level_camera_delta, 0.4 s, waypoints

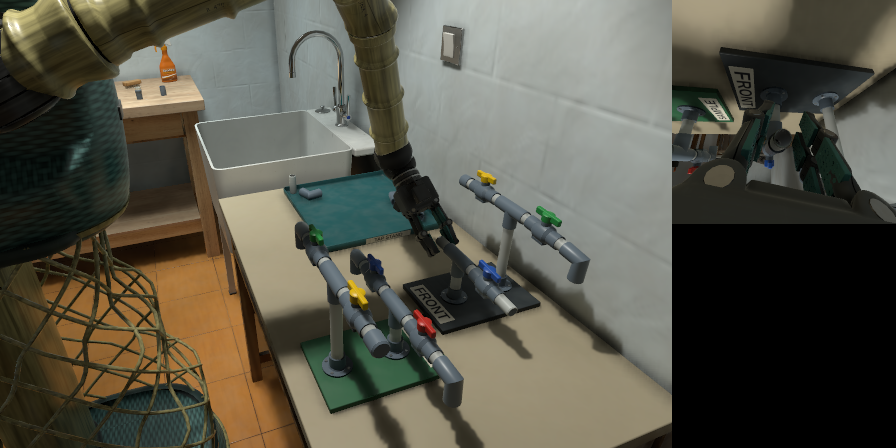R 218 546 898, 41 69 -59, 91 -25 34, 36. Base. Camera 653, -1 48 88, 100 2 0

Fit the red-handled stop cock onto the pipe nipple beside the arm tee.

R492464529503502502500 B500500500
